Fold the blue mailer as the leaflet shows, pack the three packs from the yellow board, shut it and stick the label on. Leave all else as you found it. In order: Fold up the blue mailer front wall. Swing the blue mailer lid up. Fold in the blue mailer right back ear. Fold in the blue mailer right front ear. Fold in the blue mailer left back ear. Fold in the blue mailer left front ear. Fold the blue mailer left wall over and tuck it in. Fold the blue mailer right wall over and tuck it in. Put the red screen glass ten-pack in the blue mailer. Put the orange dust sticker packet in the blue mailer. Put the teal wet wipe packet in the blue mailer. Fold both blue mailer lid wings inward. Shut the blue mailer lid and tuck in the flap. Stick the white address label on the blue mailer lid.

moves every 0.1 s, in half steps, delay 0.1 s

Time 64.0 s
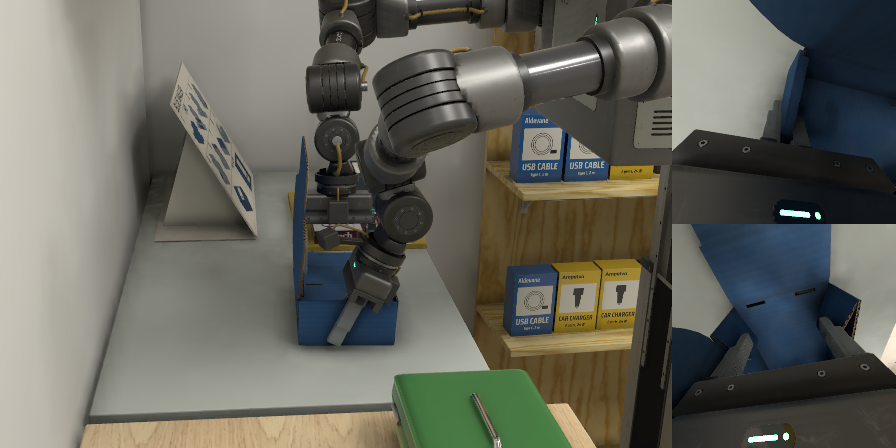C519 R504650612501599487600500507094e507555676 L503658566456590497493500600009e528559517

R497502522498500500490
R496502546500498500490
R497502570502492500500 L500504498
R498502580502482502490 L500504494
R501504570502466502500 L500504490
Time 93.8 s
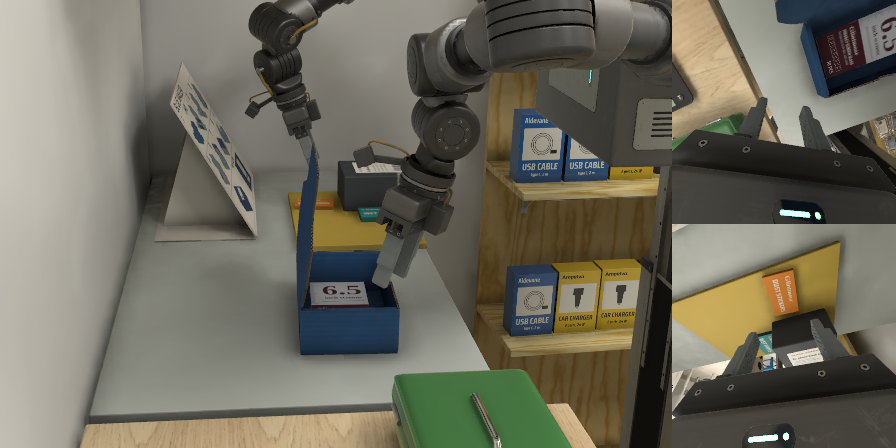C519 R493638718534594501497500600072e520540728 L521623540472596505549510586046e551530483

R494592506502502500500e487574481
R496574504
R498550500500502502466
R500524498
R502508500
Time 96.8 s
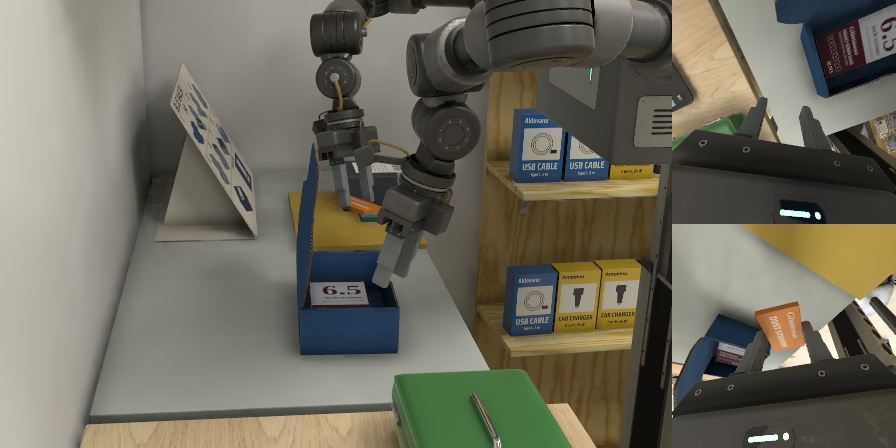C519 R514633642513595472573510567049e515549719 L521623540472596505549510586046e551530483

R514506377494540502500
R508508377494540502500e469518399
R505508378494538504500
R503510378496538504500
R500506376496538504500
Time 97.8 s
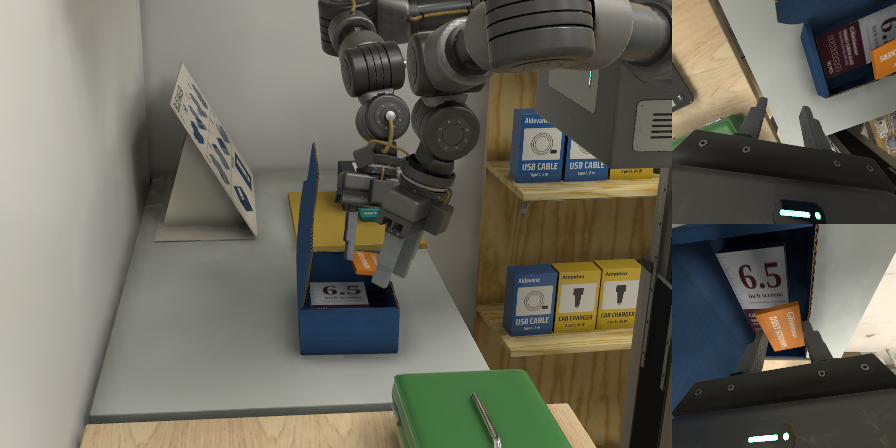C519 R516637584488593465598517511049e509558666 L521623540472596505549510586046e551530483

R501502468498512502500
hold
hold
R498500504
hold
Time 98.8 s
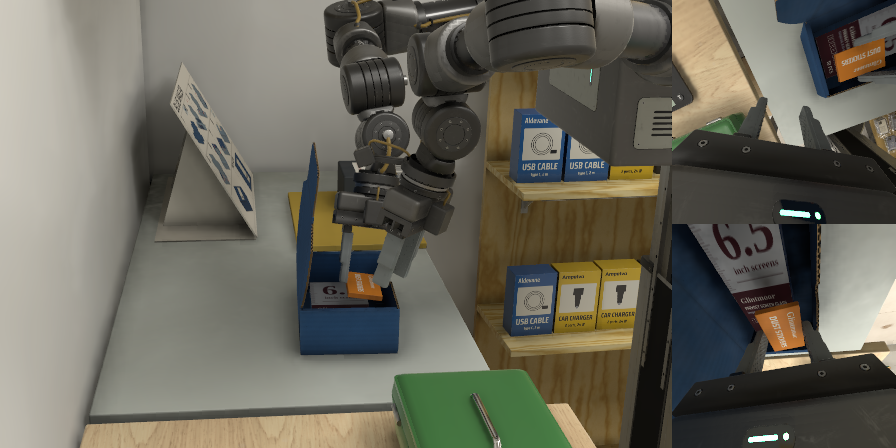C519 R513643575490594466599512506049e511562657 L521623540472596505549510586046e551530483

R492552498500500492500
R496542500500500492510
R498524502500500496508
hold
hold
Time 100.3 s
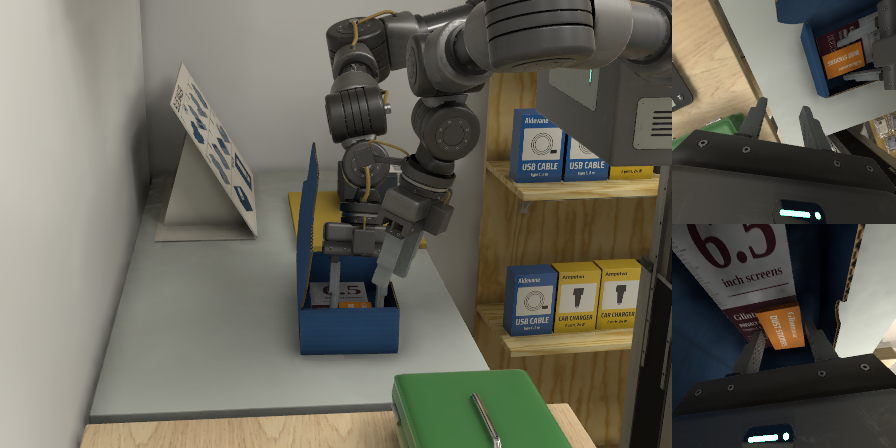C519 R511651575495594466600508506057e512568657 L521623540472596505549510586046e551530483

R504426506500500510540e488448505
R507414530503500516540e483430519
R513436561509500518540
R512462596515500511540
R509480616518500503531
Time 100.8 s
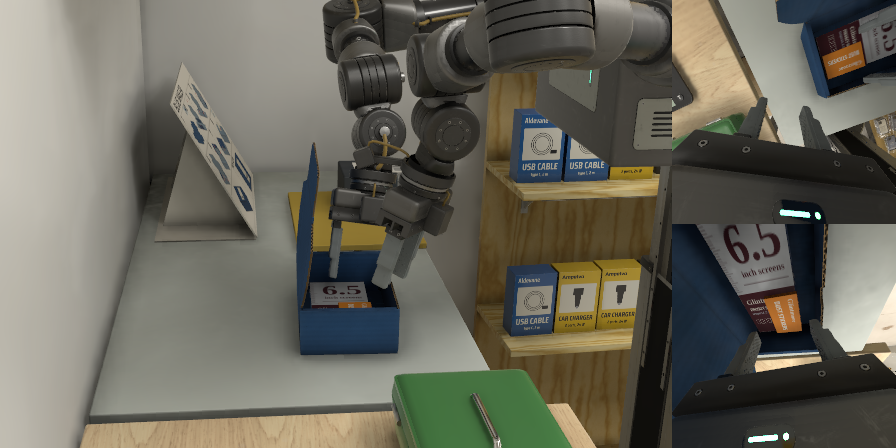C519 R513637582486594468598517506084e509556663 L521623540472596505549510586046e551530483

R506492626522500497500
R506494628522500495500e491452562
R506494626524500495500e495440556 Le500498500
R506492628524500497500e497442558
R508492630524502495500e501440556
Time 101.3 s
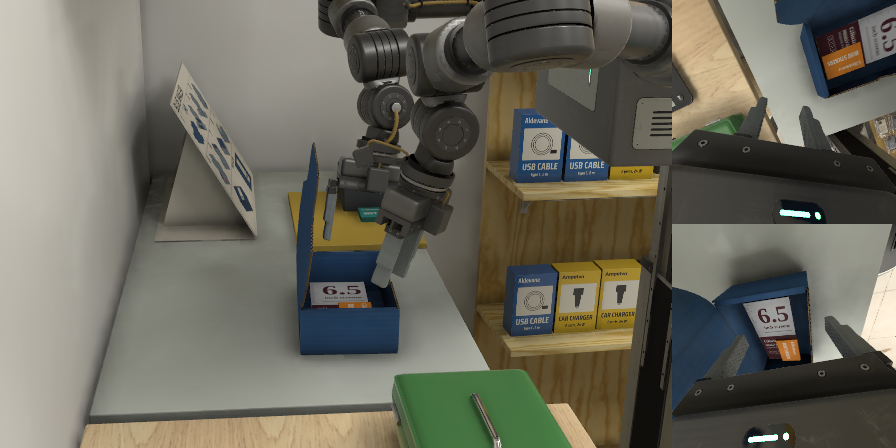C519 R515635611487598484599515509107e507545678 L521623540472596505549510586046e551530483

R510494630524502495500e503446556
R510494630524502495500e505456558
R512498630524500495500e507462560
R512498628522500495500e511456556
R516500627522502495500e512464551
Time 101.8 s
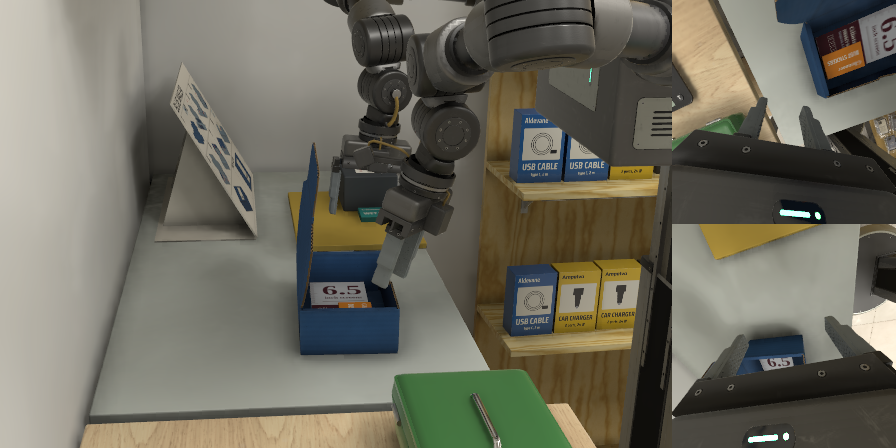C519 R517633641490599502599510510107e508534691 L521623540472596505549510586046e551530483

R518500627524502497500
R518502627524502497500
R518502627522500497500
R518504627522500495500
R518504625522500495500e519498557
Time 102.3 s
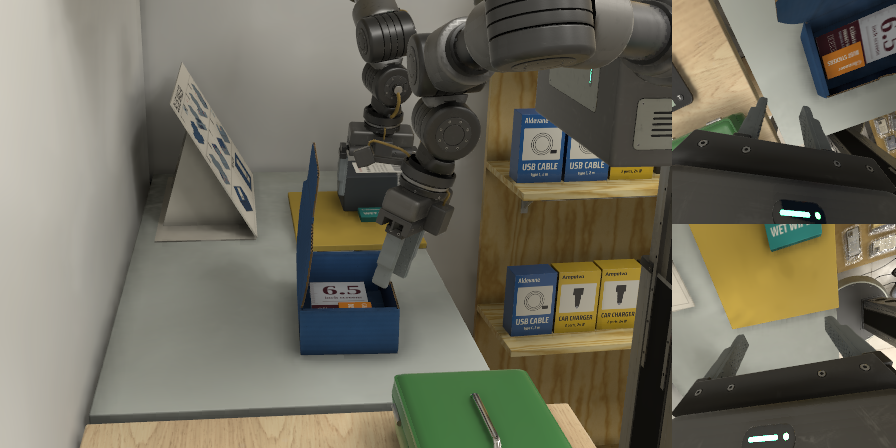C519 R521634670492598519599506511107e512532706 L521623540472596505549510586046e551530483

R518504625524502495500e518488549
R520502625524502497500e518480543
R517500615522502497500e520490545
R512500578514500497500e513494531
R506500536e507500514
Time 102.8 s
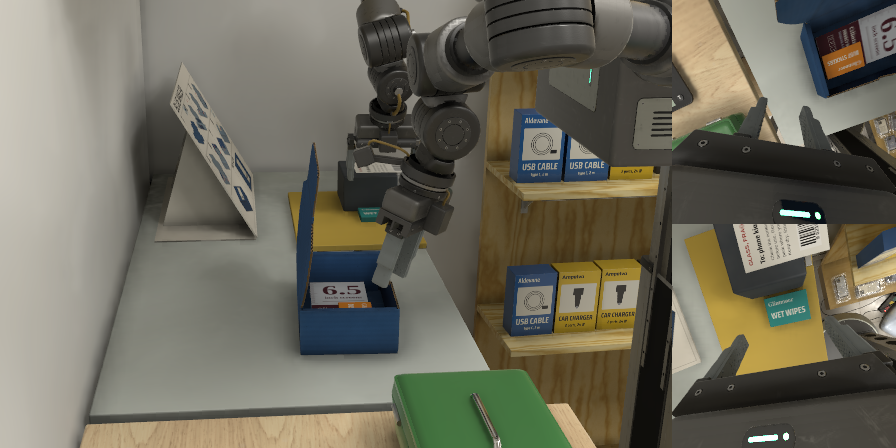C519 R525634699496593536599501510107e517530718 L521623540472596505549510586046e551530483

hold
hold
R500500498
R500518500
R498552504
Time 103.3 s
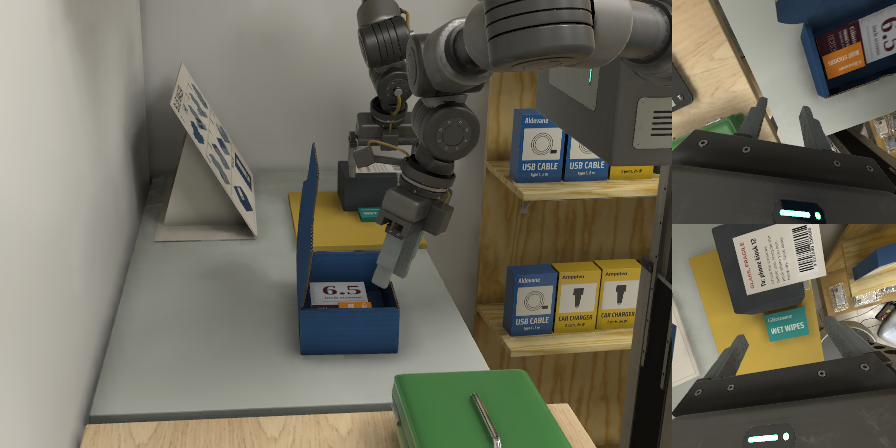C519 R526634701496593537599500511107e516530718 L521623540472596505549510586046e551530483

R498580506
R496594506
R498582502
R500562502500500502500
R500536500500500502466
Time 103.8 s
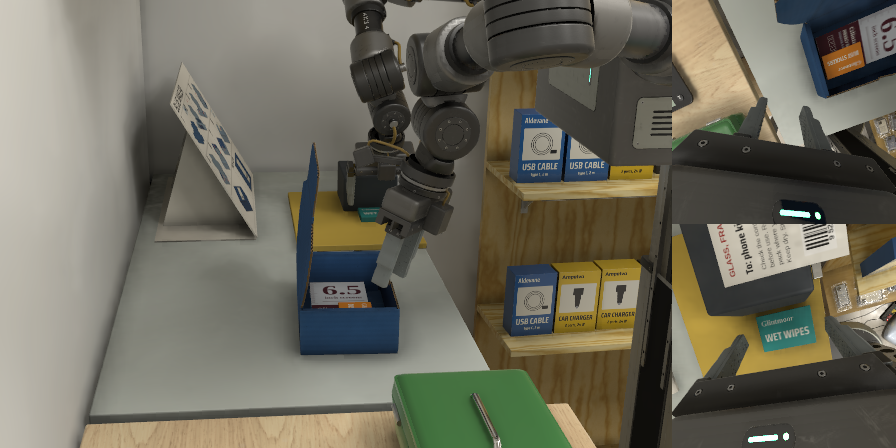C519 R525652702497593537599499510107e514547717 L521623540472596505549510586046e551530483

hold
hold
hold
hold
hold
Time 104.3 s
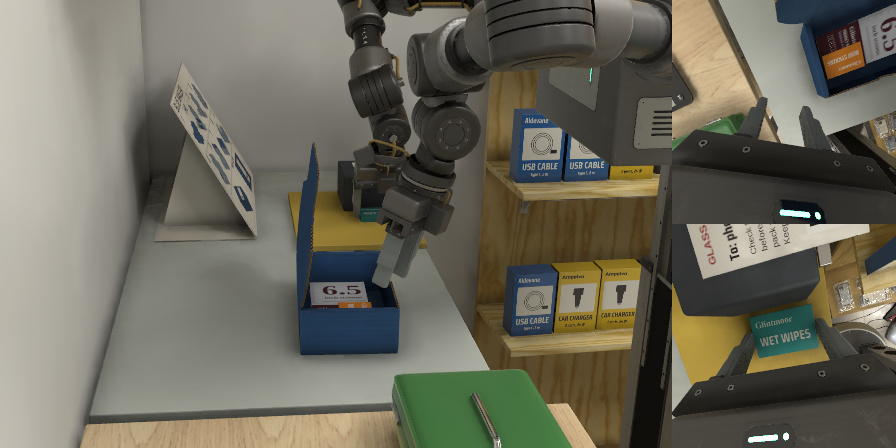C519 R525655702496593537599500510083e514549717 L521623540472596505549510586046e551530483

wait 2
R500476500
R500436498e502442502
R499404484500492500500e499414488
R496402458502482500500
R493426428502468502500
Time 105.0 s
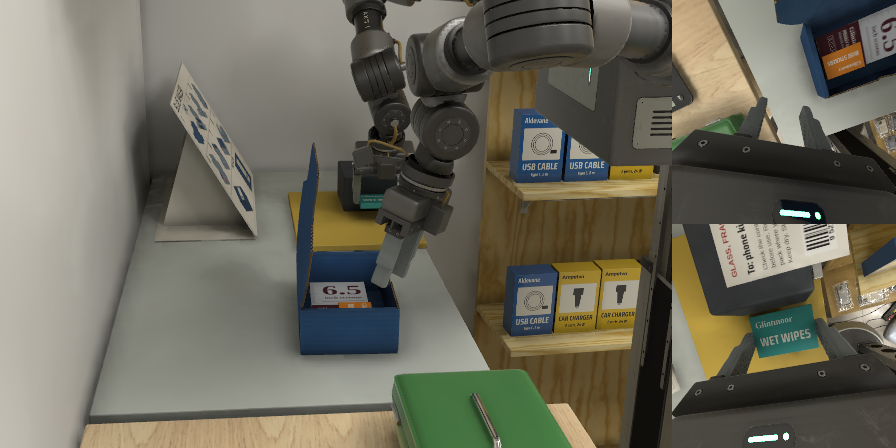C519 R525643701495593537599500513083e514536715 L521623541472596505549510586046e551530483

R486460401504458502500e469468379
R483486385504450502500e469476345
R482498377504446502500e477484337
R485500379502446504500e489490352
R485500379502446504500e500498368
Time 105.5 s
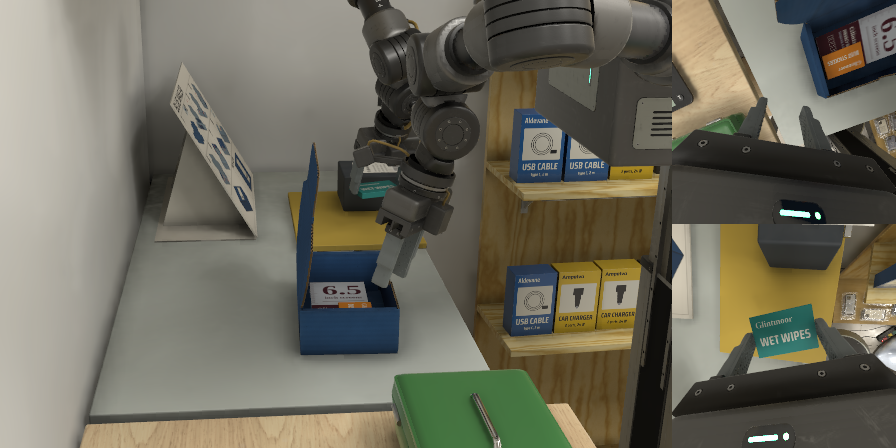C519 R521636676480592535588501548083e508530682 L521623540472596505549510586046e551530483

R485500381500446504500e512488371
R483500381502446502500e521484379
R483500379502448502500e523488395
R484500375502446504500
R486500376500446504500
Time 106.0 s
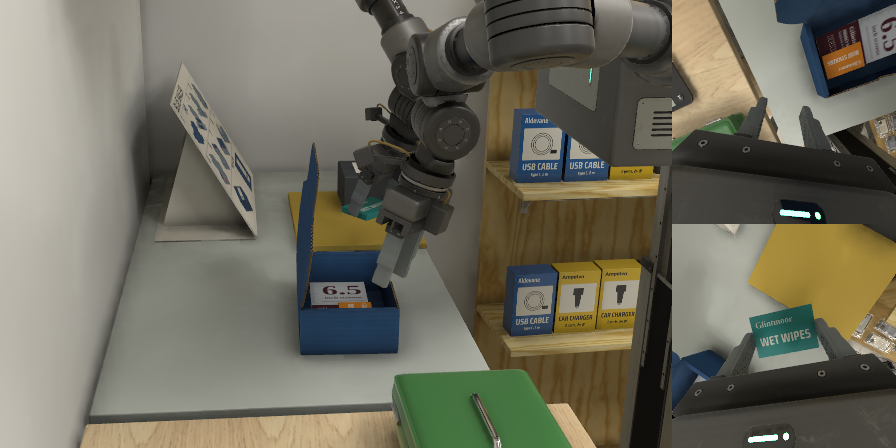C519 R517636648465590525559501581083e512528655 L521623540472596505549510586046e551530483

R488502376500444504500
R489502378502446504500
R491504378502446504500
R490502376502446504500
R490502374502444502500
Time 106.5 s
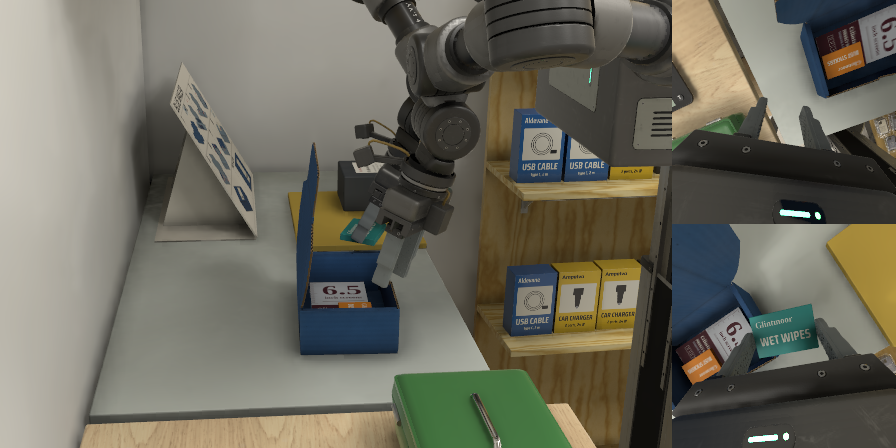C519 R514637619455589508519500598083e517531641 L521623540472596505549510586046e551530483

R493502400500456502500
R495502444498474502500
hold
hold
hold
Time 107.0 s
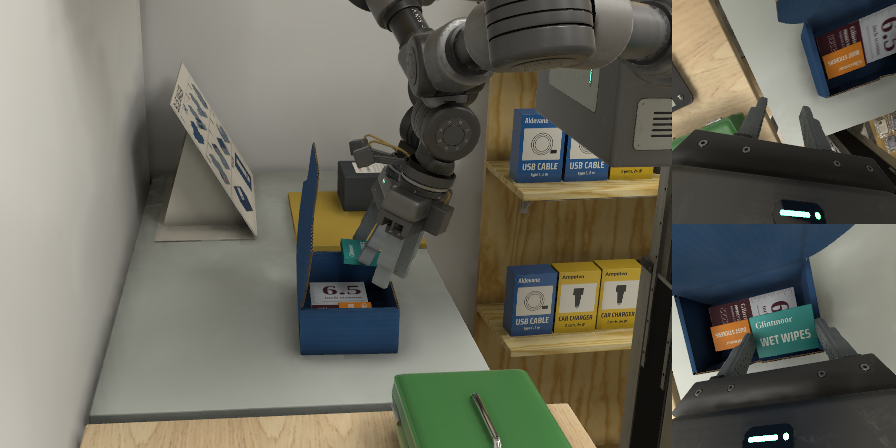C519 R513637603453588497494500600083e518532637 L521623540472596505549510586046e551530483

hold
hold
R489518478502500494500e489534513
R478536463502500490500e485560515
R476554467501500488500
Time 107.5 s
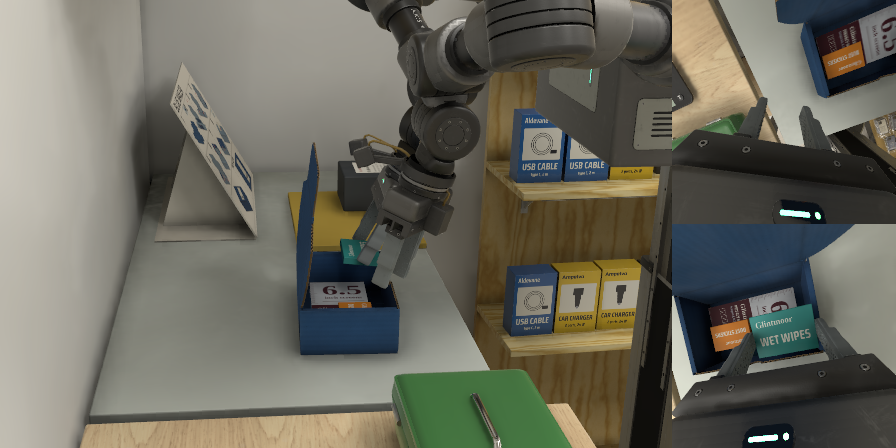C519 R512639601455589497494500600083e517538639 L521623540472596505549510586046e551530483

R483560483500500490500e487568517
R492554496500500490500e487566527
R496544500500500492510
R498524502500500496509
hold
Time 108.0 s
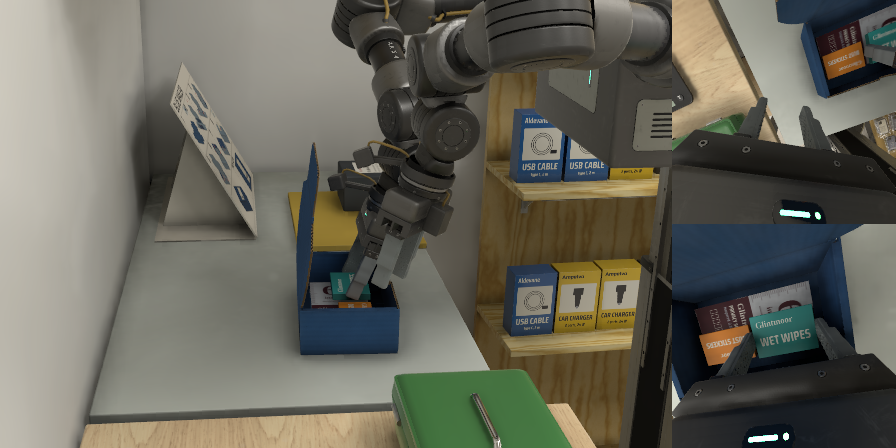C519 R509650597462592498494500600086e514550643 L521623540472596505549510586046e551530483

hold
hold
hold
hold
R502468502504500504500 L488494503498512498500
